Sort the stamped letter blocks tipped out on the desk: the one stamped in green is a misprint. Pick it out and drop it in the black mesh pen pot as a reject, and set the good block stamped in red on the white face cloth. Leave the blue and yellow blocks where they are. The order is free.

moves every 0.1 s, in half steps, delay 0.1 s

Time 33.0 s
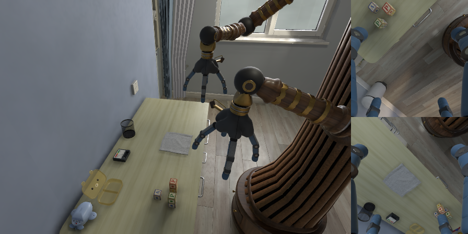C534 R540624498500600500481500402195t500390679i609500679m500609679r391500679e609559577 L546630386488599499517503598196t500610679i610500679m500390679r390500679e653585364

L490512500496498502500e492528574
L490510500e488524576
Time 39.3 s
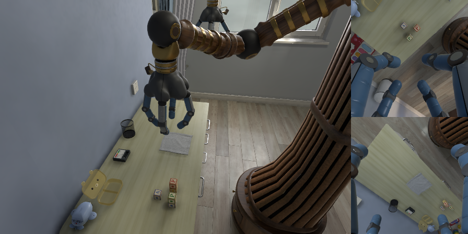C534 R550573548500600500481500402195t500390679i609500679m500609679r391500679e622513622 L496594383500600500519500598060t500544679i536500679m500464679r464500679e572551449

Lt500489495i479500491m500521491r521500491
R504498498 L504500498t500497500i501500500m500500501r500500501
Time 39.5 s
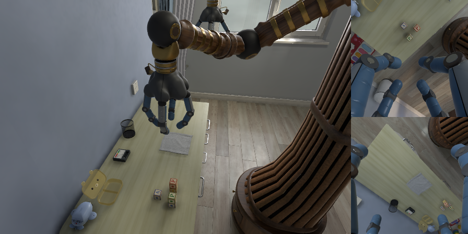C534 R550573547500600500481500402195t500390679i609500679m500609679r391500679e622513622 L496594383500600500519500598051t500537678i533500678m500467678r467500678e572551449

R504498496 L504500496t500492498i493500497m500507497r507500497
R504498496 Lt500505503i511500505m500489505r489500505
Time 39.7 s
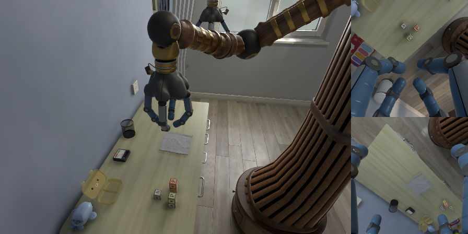C534 R550573548500600500481500402195t500390679i609500679m500609679r391500679e622513622 L496594383500600500519500598039t500533677i526500675m500474676r474500676e572551449

Lt500502501i503500502m500497501r497500501
Lt500502502i508500503m500492503r492500503
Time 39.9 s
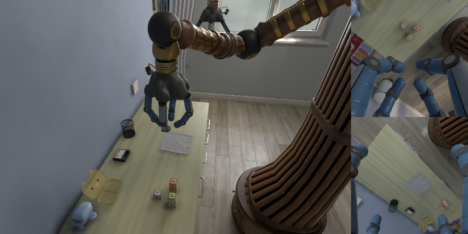C534 R550573547500600500481500402195t500390679i609500679m500609679r391500679e622513622 L496594383500600500519500598038t500531677i526500676m500474676r474500676e572551449

hold
L502500498
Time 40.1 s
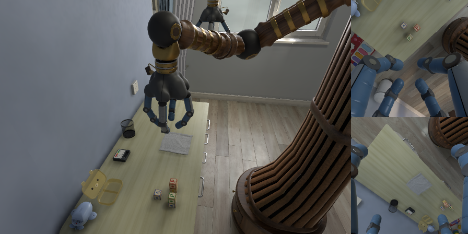C534 R550573547500600500481500402195t500390679i609500679m500609679r391500679e622513622 L496594383500600500519500598045t500534678i530500678m500470678r470500678e572551449

R502504498e496506498 L502506498e496502498
R502512498e496514498 L502514498e496512498
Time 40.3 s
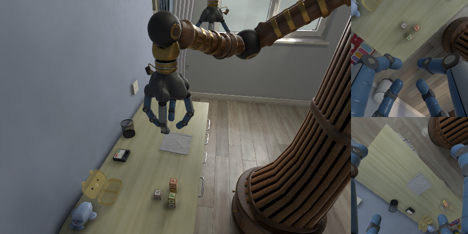C534 R550573547500600500481500402195t500390679i609500679m500609679r391500679e622513622 L496594383500600500519500598047t500533679i533500678m500467679r467500679e572551449

R502520498e494522498 L502520498e496520498
R502526498e494528498 L502526498e496526498
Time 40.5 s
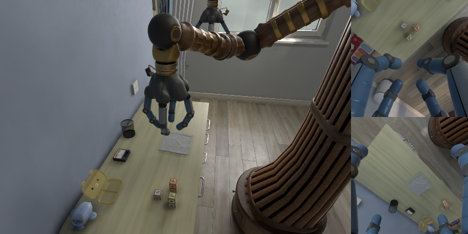C534 R550575547500600500481500402195t500390679i609500679m500609679r391500679e622515622 L496596383500600500519500598047t500533679i533500679m500467679r467500679e572552449

R502532498e494536498 L502532498e496530498
R502538496e496540498 L502540498e496536498
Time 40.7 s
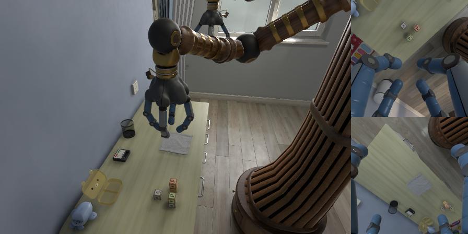C534 R550578547500600500481500402195t500390679i609500679m500609679r391500679e622518622 L496599383500600500519500598047t500533679i533500679m500467679r467500679e572556449

R502544496e496544496 L502546498e498540498
R502548498e498546496 L504548498e500542498
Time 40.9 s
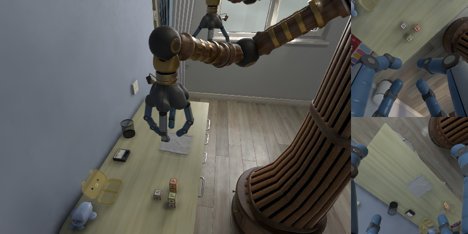C534 R550584547500600500481500402195t500390679i609500679m500609679r391500679e622525622 L496605383500600500519500598047t500533679i533500679m500467679r467500679e572562449

R502544498e498544498 L504544498e498540498
R504542498e496544498 L502542498e496538498
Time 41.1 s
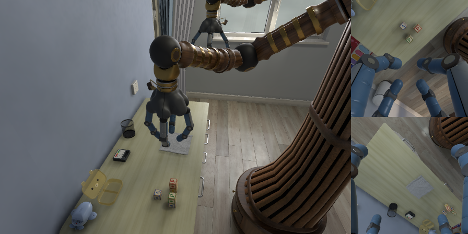C534 R550588547500600500481500402195t500390679i609500679m500609679r391500679e622527622 L496609383500600500519500598047t500533679i533500679m500467679r467500679e572565449

R504540498e496542498 L502540498e496538498
R502538498e496542498 L502538498e496538498
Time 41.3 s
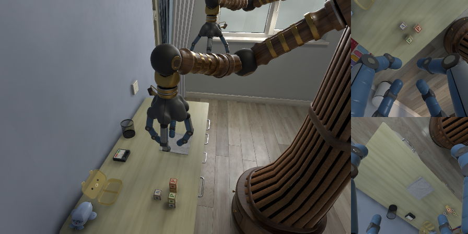C534 R550593547500600500481500402195t500390679i609500679m500609679r391500679e622532622 L496614383500600500519500598047t500533679i533500679m500467679r467500679e572569449

R502538498e494542498 L502538498e496538498
R502540496e494542498 L502540498e496540498
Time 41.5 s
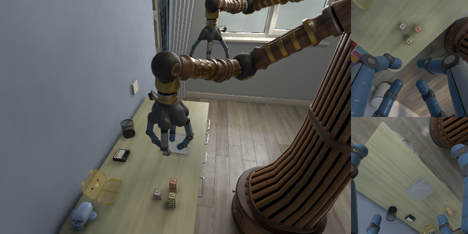C534 R550597547500600500481500402195t500390679i609500679m500609679r391500679e622537622 L496618383500600500519500598047t500533679i533500679m500467679r467500679e572574449

R502540496e496544498 L502542498e496540498
R502542498e496544496 L502542498e498540498
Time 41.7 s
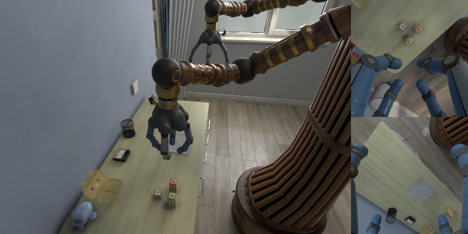C534 R550602547500600500481500402195t500390679i609500679m500609679r391500679e622541622 L496623383500600500519500598047t500533679i533500679m500467679r467500679e572579449

R502540498e496542498 L502540498e498538498
R502536498e496540498 L502538498e496536498
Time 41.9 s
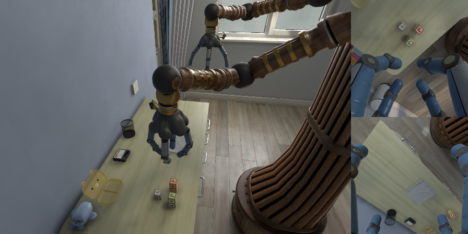C534 R550608547500600500481500402195t500390679i609500679m500609679r391500679e622548622 L496629383500600500519500598047t500533679i533500679m500467679r467500679e572586449

R502534498e496538498 L502536500e496536498
R502536498e496538498 L502536500e496536498
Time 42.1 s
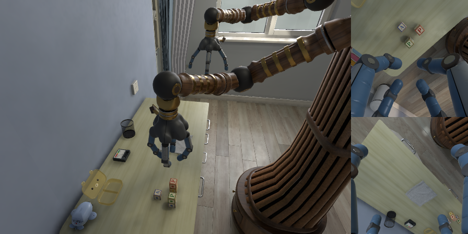C534 R550611547500600500481500402195t500390679i609500679m500609679r391500679e622551622 L496632383500600500519500598047t500533679i533500679m500467679r467500679e572588449

R502536498e496540498 L502538498e496536498
R502540498e496542498 L502542498e496538498
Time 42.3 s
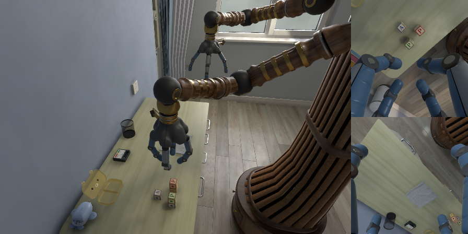C534 R550615547500600500481500402195t500390679i609500679m500609679r391500679e622555622 L496636383500600500519500598047t500533679i533500679m500467679r467500679e572592449

R502540498e496542498 L502540498e496540498
R502540498e496544498 L502540498e496540498
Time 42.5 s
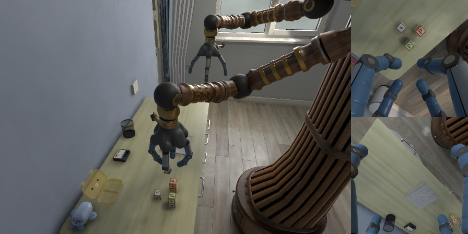C534 R550620547500600500481500402195t500390679i609500679m500609679r391500679e622559622 L496641383500600500519500598047t500533679i533500679m500467679r467500679e572597449

R502540498e496544498 L502542498e498540498
R502540496e496542498 L502540498e498540498
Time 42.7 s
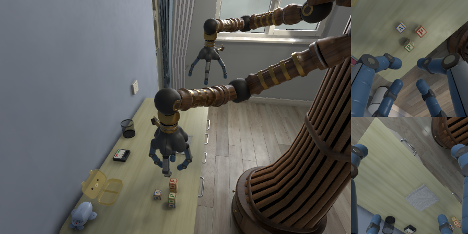C534 R550625547500600500481500402195t500390679i609500679m500609679r391500679e622564622 L496645383500600500519500598047t500533679i533500679m500467679r467500679e572601449

R502540498e496542498 L502540498e496538498
R502540498e496542498 L502540498e496538498
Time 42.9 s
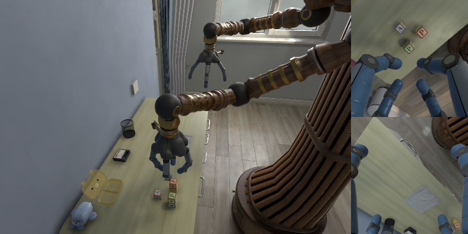C534 R550629547500600500481500402195t500390679i609500679m500609679r391500679e622569622 L496650383500600500519500598047t500533679i533500679m500467679r467500679e572606449

R502540498e496542498 L502542498e498540498
R502538498e496542498 L502540498e498540498
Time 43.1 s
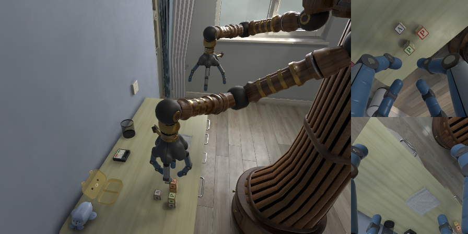C534 R550635547500600500481500402195t500390679i609500679m500609679r391500679e622576622 L496656383500600500519500598047t500533679i533500679m500467679r467500679e572613449

R502538498e496542498 L502538498e496538498
R502540498e496542498 L502540498e496538498
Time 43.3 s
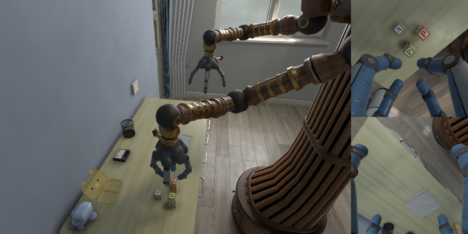C534 R550638547500600500481500402195t500390679i609500679m500609679r391500679e622578622 L496660383500600500519500598047t500533679i533500679m500467679r467500679e572615449

R502540498e496542498 L502540498e498540498
R502538498e496542498 L502540498e498540498
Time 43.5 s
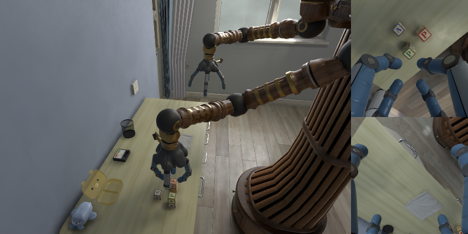C534 R550643547500600500481500402195t500390679i609500679m500609679r391500679e622582622 L496664383500600500519500598047t500533679i533500679m500467679r467500679e572620449

R502538498e496542498 L502538498e498538498
R502536498e496540498 L502538500e498538498
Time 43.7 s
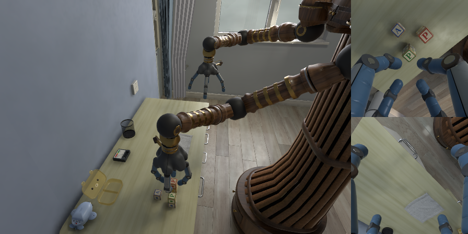C534 R550648547500600500481500402195t500390679i609500679m500609679r391500679e622587622 L496669383500600500519500598047t500533679i533500679m500467679r467500679e572624449

R502538498e496540498 L502538500e498538498
R502536498e496540498 L502536498e496536498
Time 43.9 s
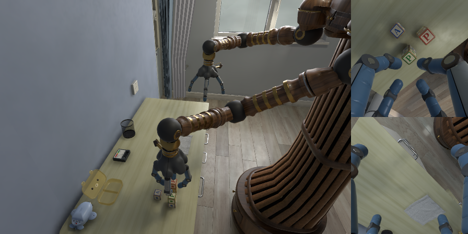C534 R550652547500600500481500402195t500390679i609500679m500609679r391500679e622591622 L496673383500600500519500598047t500533679i533500679m500467679r467500679e572629449

R502530498e496536498 L502532498e494534498
R502522498e494530500 L502524498e494530500
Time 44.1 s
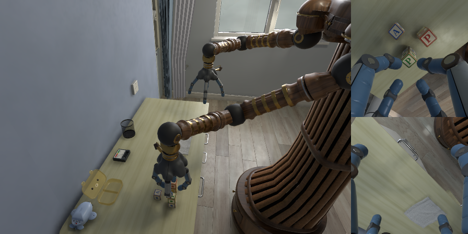C534 R550657547500600500481500402195t500390679i609500679m500609679r391500679e622598622 L496678383500600500519500598047t500533679i533500679m500467679r467500679e572635449

R502516498e494522498 L502516498e494520500
R502510498 L502510498e496510498
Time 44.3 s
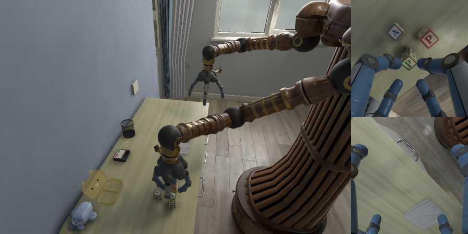C534 R550659547500600500481500402195t500390679i609500679m500609679r391500679e622599622 L496680383500600500519500598047t500533679i533500679m500467679r467500679e572637449

hold
hold
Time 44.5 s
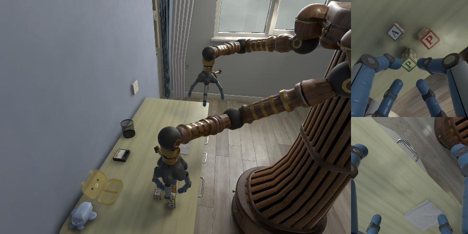C534 R550660547500600500481500402195t500390679i609500679m500609679r391500679e622601622 L496681383500600500519500598047t500533679i533500679m500467679r467500679e572638449

L502534496e500492508
L502568496e504498510
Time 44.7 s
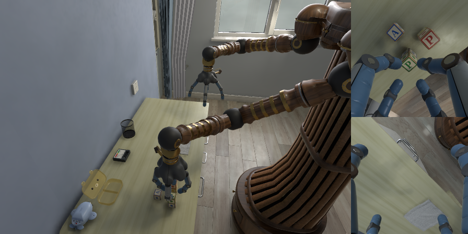C534 R551660547500600500481500402195t500390679i609500679m500609679r391500679e622601622 L496681383500600500519500598047t500533679i533500679m500467679r467500679e572638449

L500566498e508508502
L500546496
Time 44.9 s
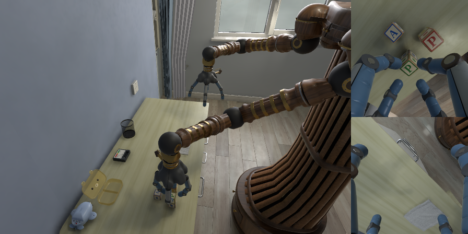C534 R550660547500600500481500402195t500390679i609500679m500609679r391500679e622601622 L496691383500600500519500598047t500533679i534500679m500467679r467500679e573639451

L502524498
R502498498
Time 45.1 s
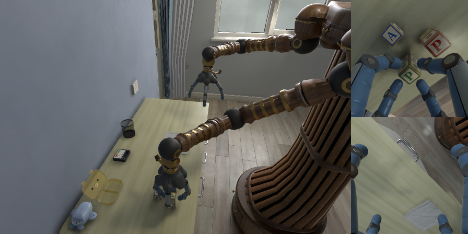C534 R550660547500600500481500402195t500390679i609500679m500609679r391500679e622601622 L496694383500600500519500598047t500533679i534500679m500467679r467500679e573639450

hold
hold
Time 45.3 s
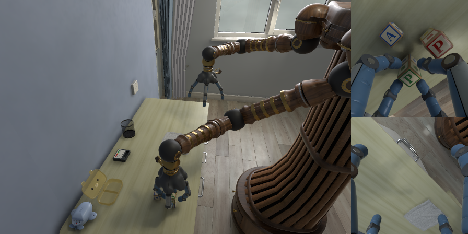C534 R550660547500600500481500402195t500390679i609500679m500609679r391500679e622601622 L496695382500600500519500598047t500533679i534500679m500467679r467500679e574640450

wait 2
L500500498
hold
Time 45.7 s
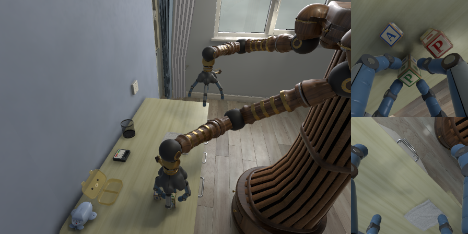C534 R550660547500600500481500402195t500390679i609500679m500609679r391500679e622601622 L496695382500600500519500598047t500533679i534500679m500467679r467500679e574640450

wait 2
Lt500496500i496500500m500505500r505500500
hold
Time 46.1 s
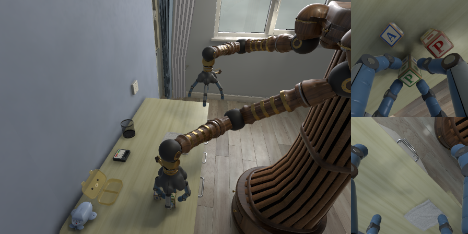C534 R550660547500600500481500402195t500390679i609500679m500609679r391500679e622601622 L496695382500600500519500598047t500533679i533500679m500467679r467500679e574640450

Lt500496500i495500500m500505500r505500500
Lt500496500i495500500m500505500r505500500
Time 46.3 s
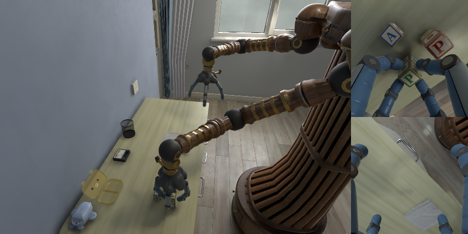C534 R550660547500600500481500402195t500390679i609500679m500609679r391500679e622601622 L496695382500600500519500598040t500530679i530500679m500471679r470500679e574640450

Lt500496500i495500500m500505500r505500500
Lt500496500i495500500m500505500r505500500
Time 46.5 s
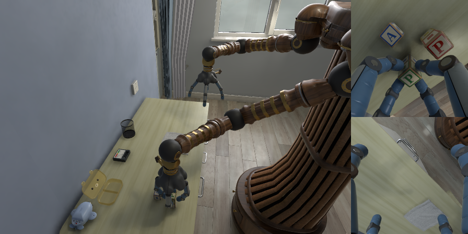C534 R550660547500600500481500402195t500390679i609500679m500609679r391500679e622601622 L496695382500600500519500598035t500528679i528500679m500473679r473500679e574640450

Lt500496500i495500500m500505500r505500500
Lt500498499i497500498m500504498r504500498
